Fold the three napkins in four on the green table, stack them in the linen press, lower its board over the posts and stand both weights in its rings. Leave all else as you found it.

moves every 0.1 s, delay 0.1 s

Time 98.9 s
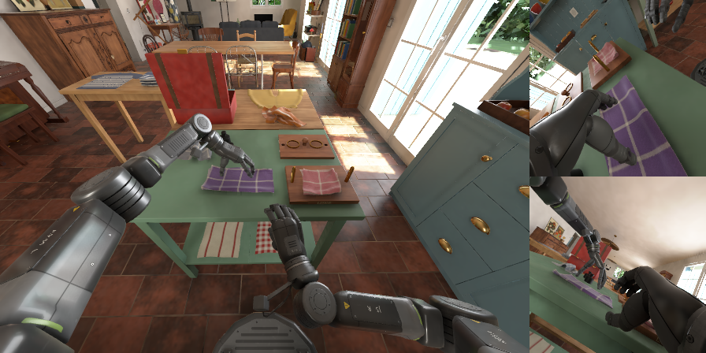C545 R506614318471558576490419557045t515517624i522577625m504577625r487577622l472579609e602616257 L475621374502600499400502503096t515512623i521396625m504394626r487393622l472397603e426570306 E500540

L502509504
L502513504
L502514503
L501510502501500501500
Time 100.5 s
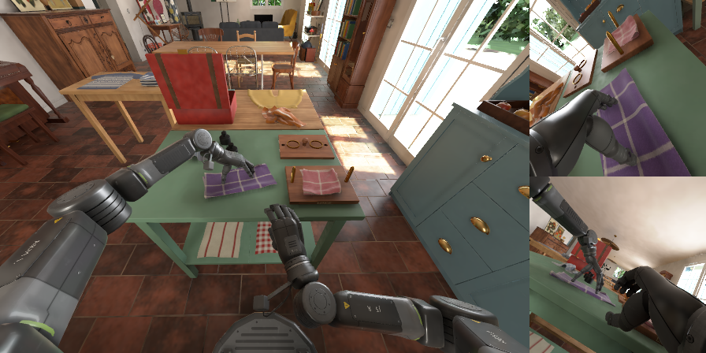C545 R506614318471558576490419557045t515517624i522577625m504577625r487577622l472579609e602616258 L476628375501600502406502465096t515513623i521396625m504393625r487393622l472397603e416575302 E500540

L504501493499480500500t501500500
L505501492499480500500
L506501492500479500500t501499499
L506501492500479500500m499502500
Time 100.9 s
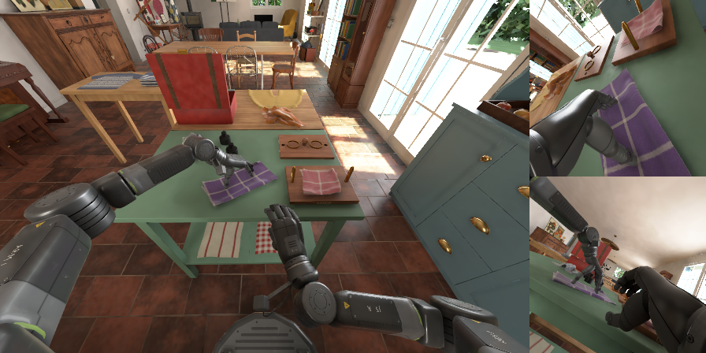C545 R506614318471558576490419557045t515517624i522577625m504577625r487577622l472579609e602616258 L478628373501600502420502440096t516513623i521396625m504393625r487393622l472397603e409574299 E500540

L507501491500479500500t501497500
L508501489499479500500t501496501m500502500e497496500
L509501488499480500500
L510501488500480500500
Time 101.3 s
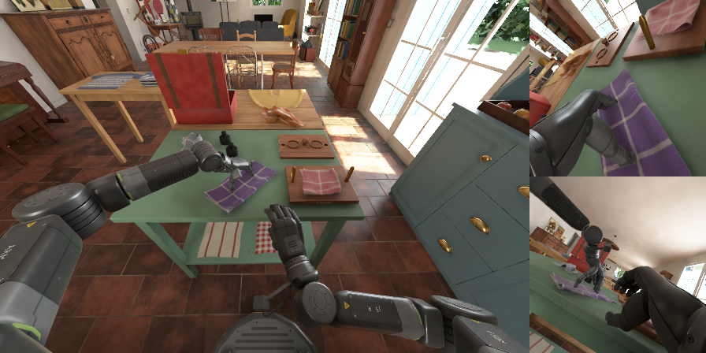C545 R506614318471558576490419557045t515517624i522577625m504577625r487577622l472579609e602616258 L481628369501600502441502420096t515510622i521396625m503394625r487393622l472397603e406572297 E500540

L511501488500479500500
L511501488500479500500
L511501488500480500500
L510501488500480500500
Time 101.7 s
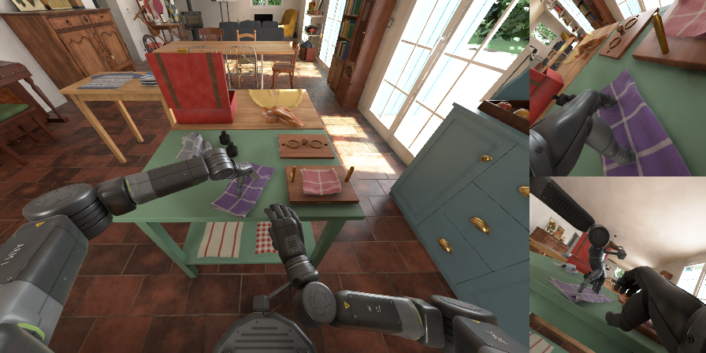C545 R506614318471558576490419557045t515517624i522577625m504577625r487577622l472579609e602616258 L485627365501600502466503406096t515509623i521396625m504394625r487393622l472397603e408574298 E500540

L510501488500480500500
L510501488500480500500e517505506
L510501489500481500500m500500501e517504506
L507501491500485500500
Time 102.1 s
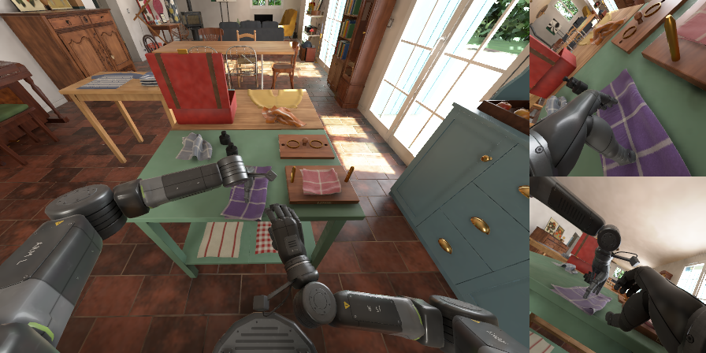C545 R506614318471557577490419557045t515517624i522577625m504577625r487577622l472579609e602616258 L489628361500600502493502400096t515508623i521396625m504394625r487393622l472397603e414577300 E500540

L504501494500490500500
L502501496
hold
L500496498
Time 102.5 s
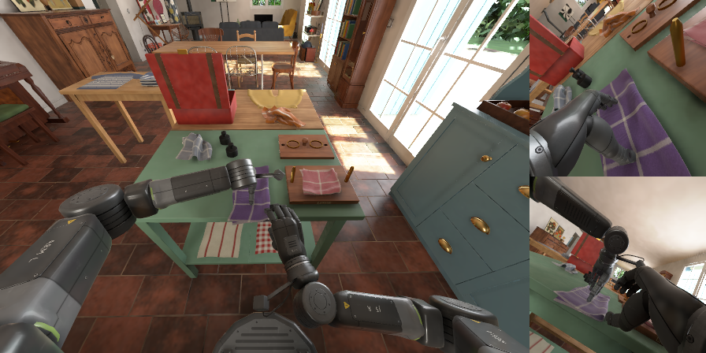C545 R506614318471558576490419557045t515517624i522577625m504577625r487577622l472579609e602616258 L490628359500600503505502400096t516508623i521396625m504393626r487393622l472397603e418578302 E500540

L500490498m500503500
L500482499t500501501m500501500
L500479499t499504500
L500485499
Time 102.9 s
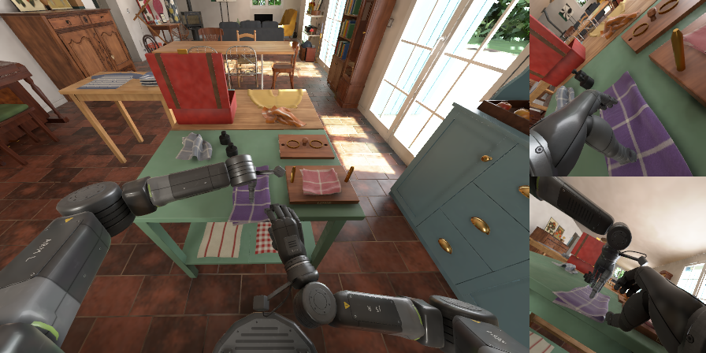C545 R506614318471558576490419557045t515517624i522577625m504577625r487577622l472579609e602616258 L490622359500600502505502400096t516510623i521396625m504395626r487393622l472397603e418575302 E500540

Lm500499499
hold
hold
hold
R501500499500499500500 L497498494503501499500t499491501i500504500m500505500r500504500l500503502
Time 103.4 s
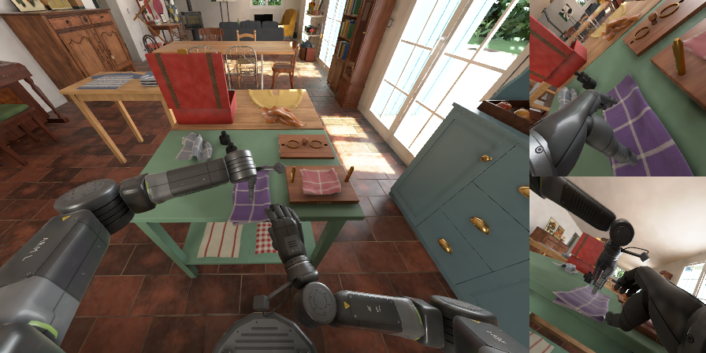C545 R506614318471558576490419557045t515517624i522577625m504577625r487577622l472579609e602616258 L490621359500600502505502400096t516512623i521396625m504394625r487393622l472397603e418575302 E500540

R503500499 L494496488507503497500t499486501i500510500m500510500r500510500l500508504
R504500500501498500500 L490494481511506494500t500484501i500511500m500513500r500511500l500510505
R505500500501498501500 L488493477514508492500t500487500i500508499m500513500r500510499l500510504e462505478
R506501500501498500500 L487493474516508491500t500487500i500508499m500513500r500511500l500512502e460506473
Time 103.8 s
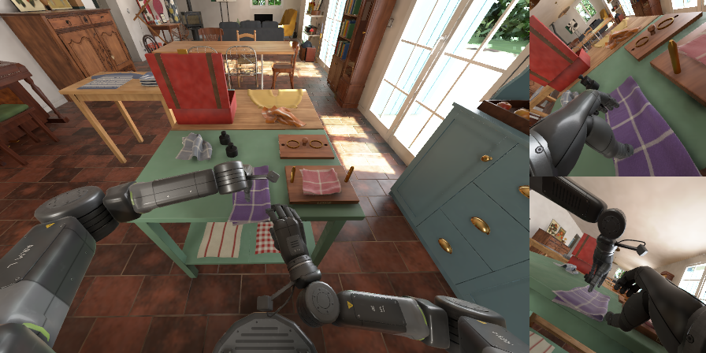C545 R508614318469557576489418556045t515517624i522577625m504577625r487577622l472579609e605614257 L487619353508598516498517401073t515495624i521408625m504407625r487405622l472407608e407577296 E500540

R506500500500498500500 L487493474516509491500t500493500i500512500m500512500r500511500l500511501
R507500500501497500500 L487493474516509491500t500492500i500513500m500512500r500512500l500505500
R507500501501497501500 L487494474515508491500i500506500m500505500r500511500l500504500
R506501501 L487494474516508491500i500505500m500505500r500505500
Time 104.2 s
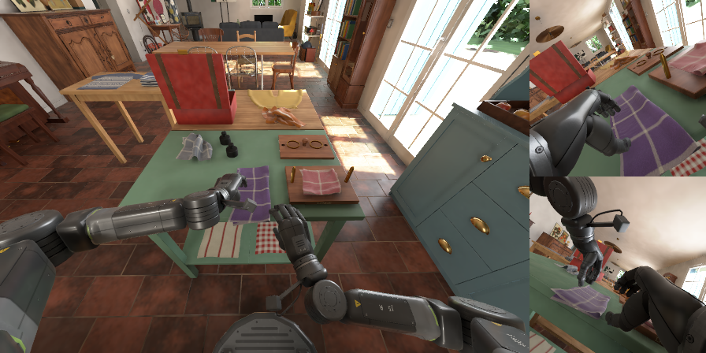C545 R510615318466556575487418555045t515517624i522577625m504577625r487577622l472579609e608612256 L483616344522591534491537408052t515486624i521420625m504420625r487417622l472417609e395579287 E500540

R504501501500498501500 L489495475516508492500t500501500i500501500m500500501r500504500
R498502502 L493499475517506494500t500495500i500504500m500502500
R492503503501499500500e494503507 L498503474518504497500t500499500i500501500m500501500e490518472
R487504504 L503507474520502499500t500492499i500504499m500503499e498522478
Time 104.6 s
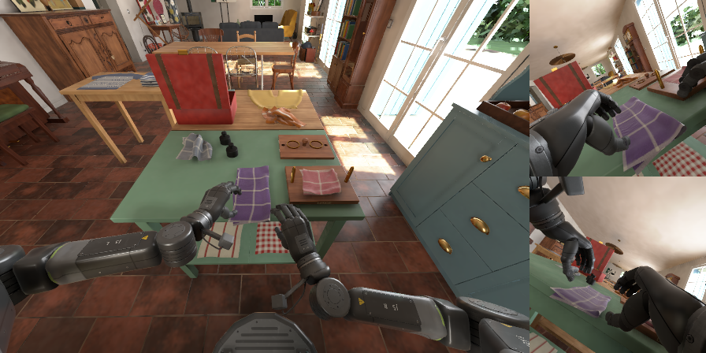C545 R511616319464556575486418555045t515517624i522577625m504577625r487577622l472579609e610610256 L479615334534578552487559420046t515483624i521423625m504422625r487422622l472420609e384584271 E500540

R486504505501500500500 L505508475520500499500t500501500i500499500m500501500
R484505504502500500500 L506510475520500500500i500499500
R486509502504500500500 L505513477520500500500
R491519498508500500500 L503521481520500500500
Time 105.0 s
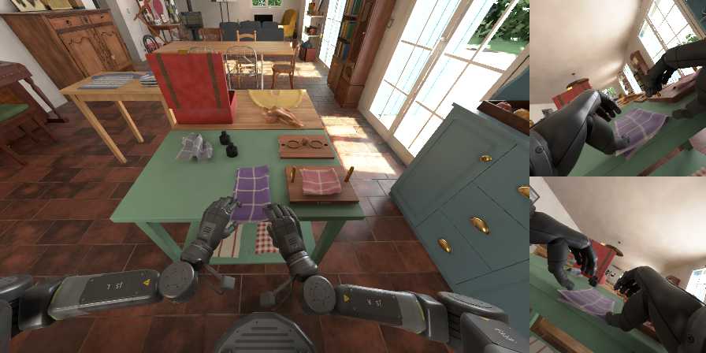C545 R504618321464554576486416552045t515517624i522577625m504577625r487577622l472579609e605613259 L481618324535560571487579440044t515482624i521423625m504423625r487423622l472420609e384593262 E500540

R496528495513500500500e491511490 L502529486520500500500e512522490
R499533497514500501500e491509493 L502533494517500500500
R500532502512500501500e489507499 L502531502514501500500
R500524511508500500500 L501524512509500500500
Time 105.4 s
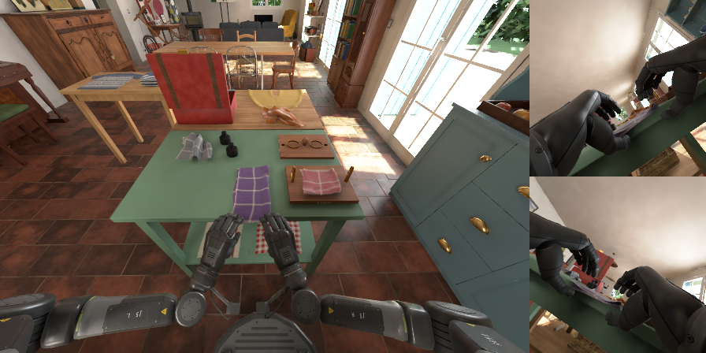C545 R503629321464540584487408538045t515517624i522577625m504577625r487577622l472579609e601617256 L482629320535540585487592462045t515483624i521423625m504423625r487423622l472420609e389603258 E500540

R500514518505500500500 L500515518505500500500
R500504520 L500504520
R500497516 L500496516
R501491507 L500490508
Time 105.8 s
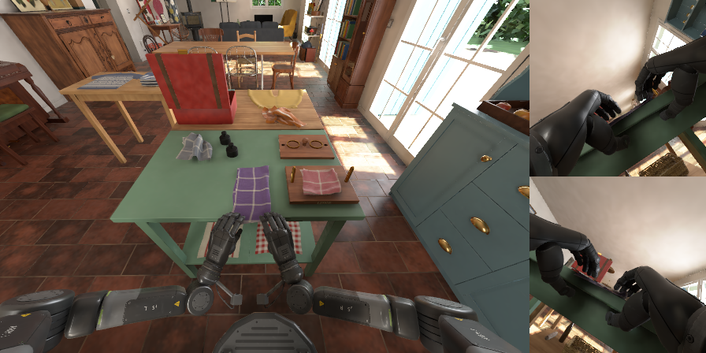C545 R502634327464534587487406531045t515517624i522577625m504577625r487577622l472579609e597619259 L482634327536534587487594469045t515483624i521423625m504423625r487423622l472420609e393606260 E500540

R501486501 L500486501
R500484498 L500484498
R500483498 L500484498
R500486498 L500486498
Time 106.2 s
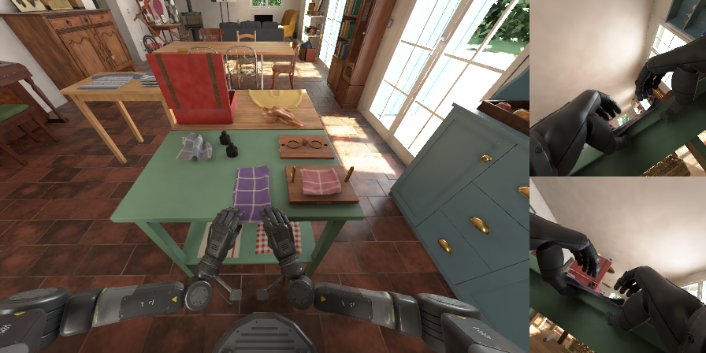C545 R502628328464535587487406532045t515517624i522577625m504577625r487577622l472579609e598617260 L482628328536534587487594468045t515483624i521423625m504423625r487423622l472420609e391604260 E500540

R501489499 L500490498
L501494499
hold
hold
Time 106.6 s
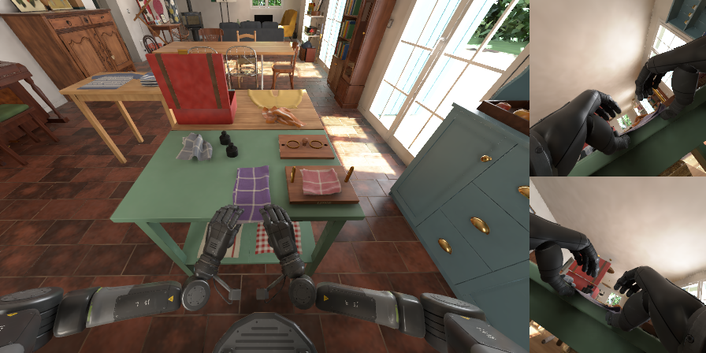C545 R503625327464534587487406532045t515517624i522577625m504577625r487577622l472579609e599617260 L482625327535534587487594468045t515483624i521423625m504423625r487423622l472420609e390603260 E500540

hold
hold
R500499499
hold
L501500500
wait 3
R500500500t500505500i499495500m500495500r500495500l501496500 L500500500t500495500i500504500m500505500r500505500l500505500
hold
